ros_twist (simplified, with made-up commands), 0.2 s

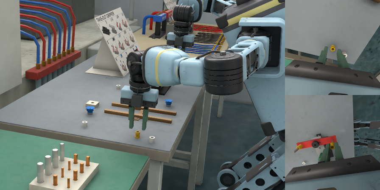R 383 -166 118, 0 1 -100, -100 0 0, 14. L 395 415 43, 0 0 -100, -100 -7 0, 30. Base. Camera 68 1643 581, 24 -92 -32, -96 -27 6

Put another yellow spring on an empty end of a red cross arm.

right_twist: {linear: {x: 0.000, y: 0.000, z: -0.026}, angular: {x: 0.00, y: 0.00, z: 0.00}}
right_gripper: {position: 0.008}
left_twist: {linear: {x: 0.000, y: 0.000, z: -0.003}, angular: {x: 0.00, y: 0.00, z: 0.09}}
left_gripper: {position: 0.030}
cmd_vel: {linear: {x: 0.000, y: 0.000}, angular: {z: 0.00}}
